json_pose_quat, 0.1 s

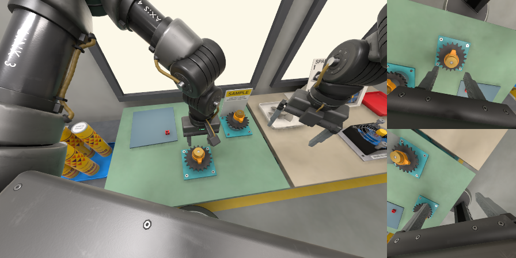R 420 -221 1106, 0 0 -100, -42 -91 0, 110. L 379 52 1017, 1 0 -100, -35 94 0, 60. Camera 122 16 1437, 59 13 -80, 22 -98 0
{"right": {"position": [0.420, -0.221, 1.106], "rotation": [0.001, -0.976, 0.216, 0.001], "gripper": 0.110}, "left": {"position": [0.379, 0.052, 1.017], "rotation": [0.003, -0.178, 0.984, 0.000], "gripper": 0.060}}

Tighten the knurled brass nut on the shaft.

{"left": {"position": [0.379, 0.052, 1.025], "rotation": [0.002, -0.179, 0.984, 0.001]}}
